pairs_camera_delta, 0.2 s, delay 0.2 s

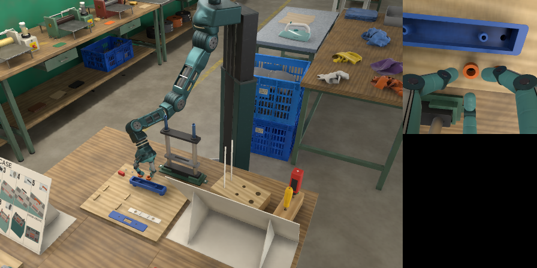R -261 187 1639, 2 81 59, -65 -44 62, 39, tips 0 -28 152, 24 14 152, -24 14 152. Base. Camera 1166, -2 -81 -59

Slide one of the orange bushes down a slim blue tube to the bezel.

position x=-1 y=+22 z=+16 rotation rx=-0.1 ry=-0.1 rz=+0.2 grip=+1 thumb thumb_x=+0 thumb_y=+0 thumb_z=+0 index index_x=+1 index_y=+0 index_z=+0 middle middle_x=-1 middle_y=+0 middle_z=+0
